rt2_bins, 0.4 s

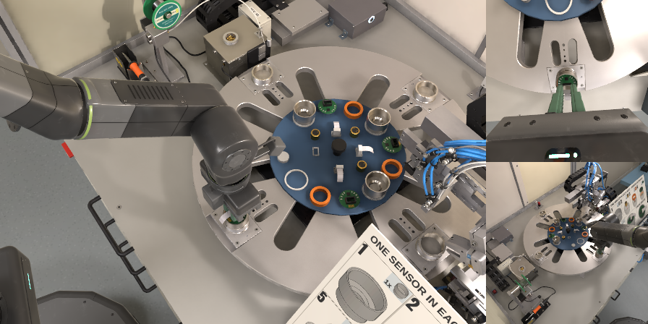R 578 1 62, 0 0 -100, 25 -97 0, 13. Base. Camera 479 -371 877, 16 48 -86, 93 -36 -3

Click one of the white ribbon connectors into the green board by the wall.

0 128 128 121 128 128 128 255 128 128 128
